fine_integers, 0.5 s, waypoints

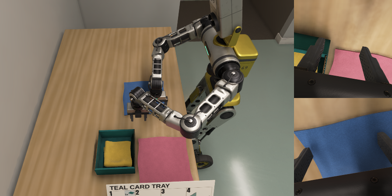R 378 83 34, 0 0 -100, 100 -3 0, 110. L 484 219 117, 0 0 -100, -100 3 0, 60. Base. Camera 484 864 1128, -4 -61 -79, -100 7 0
37769,8329,3438,-22511,-21897,32,11000,48448,21865,11651,21873,-22520,-40,5970,0,0,0

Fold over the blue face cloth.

42748,-7860,4440,-22344,-21944,-46,11000,44464,11354,5367,22077,-22372,46,5970,-3,-3,3
